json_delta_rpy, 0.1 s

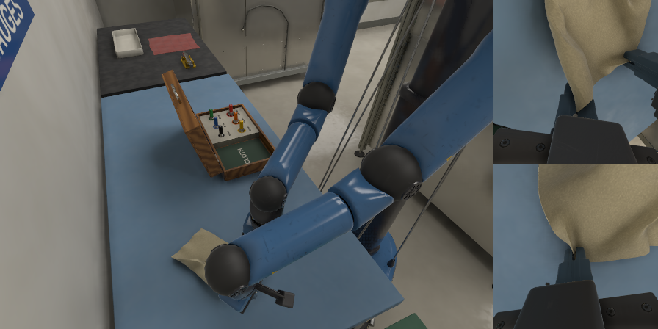R 508 81 14, 5 2 -100, 68 -74 2, 2. L 586 169 55, -27 -13 -95, -85 -43 31, 6. Base. Camera 716 393 691, -34 -64 -69, -88 48 -1

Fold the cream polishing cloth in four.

{"right": {"position": {"x": -0.8, "y": -0.7, "z": 6.5}, "grip": 0.00}, "left": {"grip": 0.04}}
